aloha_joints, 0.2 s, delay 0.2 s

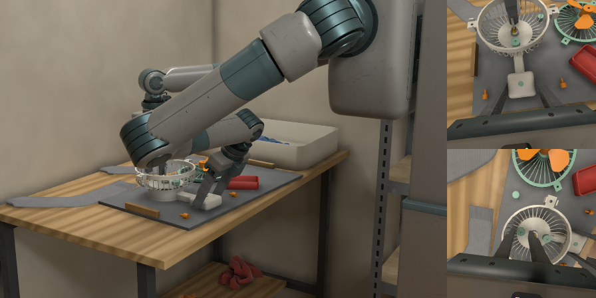R joints 68 2 -78 60 66 -88 142, 687 44 83, 0 0 -100, -100 -7 0, 38. L joints 54 26 -98 123 20 -93 96, 494 56 32, 50 -2 -86, -5 -100 0, 72. Torso joints 786. Base. Camera -400 1298 569, 54 -80 -25, -83 -56 0
[0.946, 0.451, -1.703, 2.145, 0.352, -1.619, 1.677, 0.56, 1.191, 0.027, -1.361, 1.039, 1.147, -1.539, 2.481, 0.29, 0.786, 0.000, 0.000, 0.000]

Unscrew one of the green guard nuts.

[0.946, 0.451, -1.703, 2.144, 0.354, -1.618, 1.677, 0.48, 1.174, 0.020, -1.365, 1.016, 1.132, -1.517, 2.468, 0.29, 0.786, 0.000, 0.000, 0.000]
